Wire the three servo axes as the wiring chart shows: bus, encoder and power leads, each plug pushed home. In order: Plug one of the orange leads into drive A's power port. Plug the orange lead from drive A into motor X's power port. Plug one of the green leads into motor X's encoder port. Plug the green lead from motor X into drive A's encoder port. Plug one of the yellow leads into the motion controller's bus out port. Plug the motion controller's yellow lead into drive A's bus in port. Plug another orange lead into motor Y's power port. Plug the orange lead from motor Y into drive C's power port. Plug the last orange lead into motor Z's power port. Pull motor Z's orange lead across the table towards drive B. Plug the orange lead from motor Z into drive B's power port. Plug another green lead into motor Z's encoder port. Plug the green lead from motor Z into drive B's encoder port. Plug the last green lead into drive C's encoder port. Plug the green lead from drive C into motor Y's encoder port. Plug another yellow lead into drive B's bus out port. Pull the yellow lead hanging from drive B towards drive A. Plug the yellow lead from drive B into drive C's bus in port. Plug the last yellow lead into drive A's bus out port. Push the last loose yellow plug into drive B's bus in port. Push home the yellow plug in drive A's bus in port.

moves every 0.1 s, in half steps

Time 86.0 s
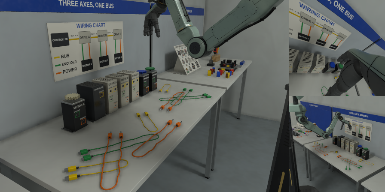C519 R511519587500600500453500588115t519487648i527625649m505626650r484626645e567531529

hold
Rm500498500
Ri497500500m500477498r500488501
Ri495500500m501448482r500451492
Ri493500499m502436455r502430465
Rm502455450r503442438
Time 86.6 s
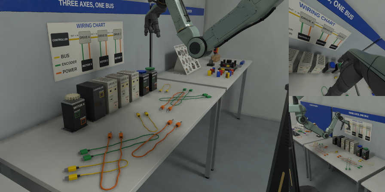C519 R511519587500600500453500588086t519487647i521622649m506562617r484562623e567531529

Rm502481465r503474446
Rm501496487r501495471
Rm500498492
Ri500501500m500500494
R496506492501498498500t500503501i500497500m500500496r500500499
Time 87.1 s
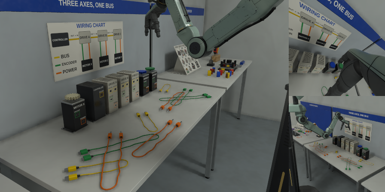C519 R511520587500600500452500588081t520487648i520621650m508552590r487548580e567531529

R492514480503494497500t500507501i500493500
R486524467507488494500t500510501i500491500
R480534455508484490500t500511500i500491500
R475546442510480489500t500510500i500490500
R470556431513476488500t500510500i500490500
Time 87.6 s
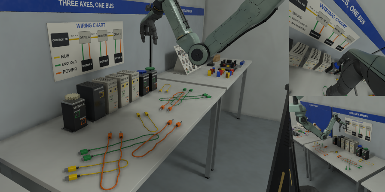C519 R506529575508599508440498580058t520502649i520605650m508553590r487548580e567538519

R466566419516474487500t500510500i500489500
R465574410516472485500t500511500i500489500
R463576408518470485500t500511500i500489500
R463576408518470485500t500510500i500490500
R463576408517472487500t500510500i500490500
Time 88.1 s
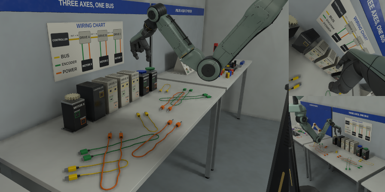C519 R496550551517594529420496560033t520519649i520589650m508553590r487548580e572550499

R464578406519472488500t500510500i500490500
R464578406519472490500t500510500i500495500
R464578406521472490500t500499500
R465576409520472492500t501510498i502487497m500500498r500500498
R466578407520472492500t500501500i500498500m500500501r501500500
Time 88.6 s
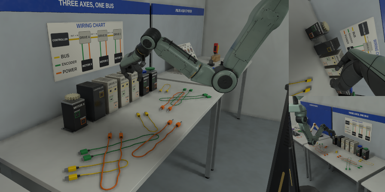C519 R485571526516585551407496536015t520530648i521576649m508552589r487548579e582558482

R465578409520474492500t500504500m500500501r500500501
R465578409521474495500t500504500i500498500m500500501r500500501
R468578407521472495500t501516496i502485495m500500496r499500497
R468578407521472495500t499500500i500501500m500500499r499500500
R468576412520476497500t499496501i499508502m500500501r500500501
